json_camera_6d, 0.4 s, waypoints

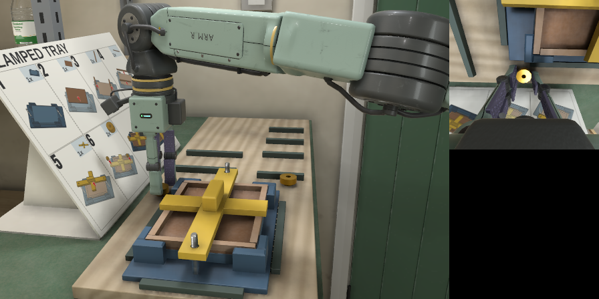R -109 50 704, 1 94 33, -15 33 -93, 27. Base. Camera 326, -2 -94 -33
{"arm": {"position": [-0.109, 0.050, 0.704], "rotation": [0.988, 0.037, -0.148, -0.152, 0.326, -0.933], "gripper": 0.027}, "base": [0.000, 0.000, 0.000]}

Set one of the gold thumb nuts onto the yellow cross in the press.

{"arm": {"position": [-0.099, 0.015, 0.691], "rotation": [0.999, -0.030, 0.039, 0.047, 0.326, -0.944], "gripper": 0.000}, "base": [0.000, 0.000, 0.000]}
